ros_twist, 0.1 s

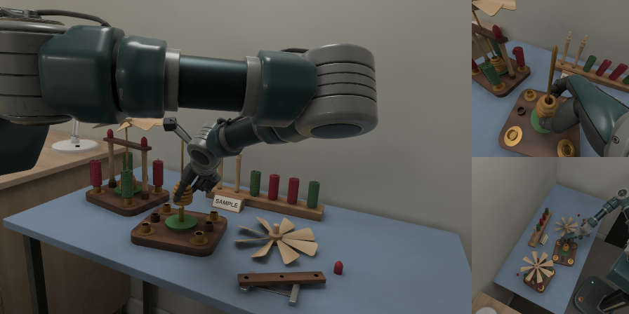R 450 8 916, -16 47 -87, 94 34 0, 44, tips 15 16 125, 24 75 125, 6 75 125, -10 43 56, -22 42 51. Base. Camera -104 -580 1248, 76 59 -28, 62 -78 6

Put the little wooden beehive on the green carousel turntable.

twist: {linear: {x: 0.002, y: 0.000, z: -0.009}, angular: {x: 0.00, y: 0.00, z: 0.00}}
gripper: {position: 0.030}
thumb: {thumb_x: 0.000, thumb_y: 0.000, thumb_z: 0.000}
index: {index_x: 0.000, index_y: 0.000, index_z: 0.000}
middle: {middle_x: 0.000, middle_y: 0.000, middle_z: 0.000}
ring: {ring_x: 0.000, ring_y: 0.000, ring_z: 0.000}
little: {little_x: 0.000, little_y: 0.000, little_z: 0.000}
cmd_vel: {linear: {x: 0.000, y: 0.000}, angular: {z: 0.00}}
